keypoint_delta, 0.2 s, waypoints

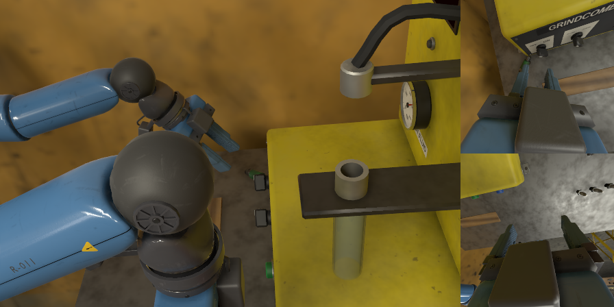R -78 474 273, 0 100 0, -2 0 -100, 94. L -79 617 728, 61 79 -3, -39 27 -88, 36. Camera 738, -7 64 76, 99 12 0

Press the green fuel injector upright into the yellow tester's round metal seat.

R500500500 L538529511455525524473519512
